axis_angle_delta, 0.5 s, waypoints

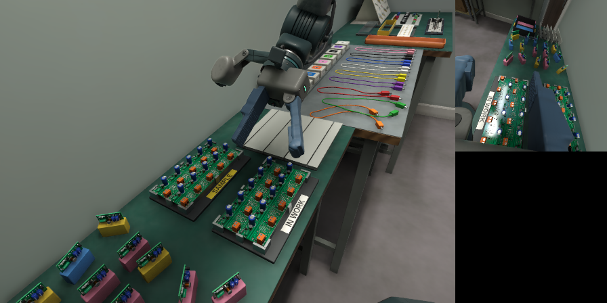R 533 228 170, -2 84 -54, 100 3 1, 88. Base. Camera 285 518 424, 57 -57 -59, -75 -65 -9

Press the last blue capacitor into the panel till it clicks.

position: 0.0 -0.1 0.2; rotation: 0.49 0.10 0.87 0.7
base: 0.0 0.1 0.0
